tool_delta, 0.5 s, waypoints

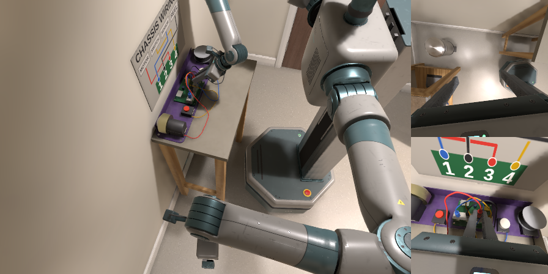R -90 929 813, -65 73 21, 31 0 95, 14. L -24 778 107, 0 100 0, 5 0 100, 128. Base. Camera 1874, -5 88 48, 100 5 0

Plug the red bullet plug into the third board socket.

R491501510500514499486 L500500500500500500500 B500500500
